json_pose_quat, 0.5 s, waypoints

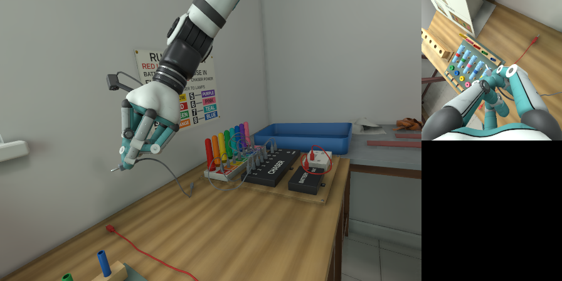R 638 308 216, 26 56 -79, -30 -73 -62, 23, tips 0 31 93, 11 -1 142, 10 -6 122, 7 -15 110, -11 -2 144. Base. Camera 308 489 319, 59 -77 -24, -80 -58 -13
{"arm": {"position": [0.638, 0.308, 0.216], "rotation": [0.317, -0.927, 0.187, -0.077], "gripper": 0.023, "thumb": [0.000, 0.031, 0.093], "index": [0.011, -0.001, 0.142], "middle": [0.010, -0.006, 0.122], "ring": [0.007, -0.015, 0.110], "little": [-0.011, -0.002, 0.144]}, "base": [0.000, 0.000, 0.000]}

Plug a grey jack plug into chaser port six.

{"arm": {"position": [0.556, 0.312, 0.275], "rotation": [0.317, -0.917, 0.229, -0.078], "thumb": [0.000, 0.028, 0.100], "index": [-0.002, -0.001, 0.135], "middle": [0.006, -0.010, 0.116], "ring": [0.013, -0.018, 0.100], "little": [0.002, 0.000, 0.135]}, "base": [0.000, 0.000, -0.001]}
